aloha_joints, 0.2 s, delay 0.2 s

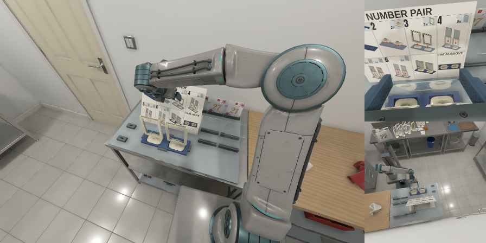R joints 1 28 73 104 -71 70 -82, 467 356 353, 63 -3 -77, -5 -100 0, 100. Torso joints 598. Base. Camera -1 170 746, 64 16 -75, 25 -97 0
[0.019, 0.493, 1.269, 1.816, -1.239, 1.226, -1.423, 0.91, 0.598, 0.000, 0.000, 0.000]

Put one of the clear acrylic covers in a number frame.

[-0.285, 0.584, 1.204, 1.533, -1.243, 1.445, -1.464, 0.89, 0.598, 0.000, 0.000, 0.000]
